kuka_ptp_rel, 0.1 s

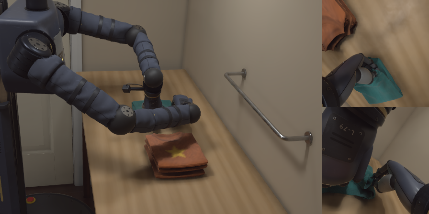R joints 59 14 -73 56 134 -55 -84, 556 88 52, -10 55 -83, -2 83 56, 0, tips 15 38 124, 21 53 126, 4 52 127, -12 47 122, -28 49 109. L joints 76 13 -97 91 72 -97 7, 437 71 46, -16 78 -60, -24 56 79, 0, tips 11 -50 120, 21 -57 126, 0 -59 127, -13 -51 122, -28 -51 109. Torso joints 662. Camera 378 -1441 864, 7 89 -46, 100 -4 7

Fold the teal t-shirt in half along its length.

R: PTP_REL {A1 -0.11, A2 0.22, A3 0.03, A4 0.25, A5 -0.02, A6 0.02, A7 -0.01}
L: PTP_REL {A1 -0.10, A2 -0.13, A3 -0.04, A4 0.01, A5 -0.07, A6 0.01, A7 0.15}
